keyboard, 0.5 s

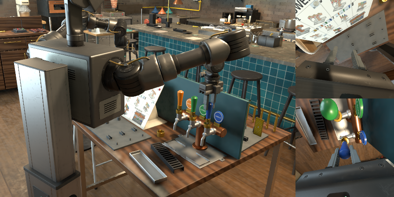R 300 523 1266, 0 100 0, 84 0 55, 30. L -153 506 1728, 0 100 0, -10 0 -100, 44. Base. Camera 817, 1 36 93, 100 -2 0

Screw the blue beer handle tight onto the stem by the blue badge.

R> e52 z15
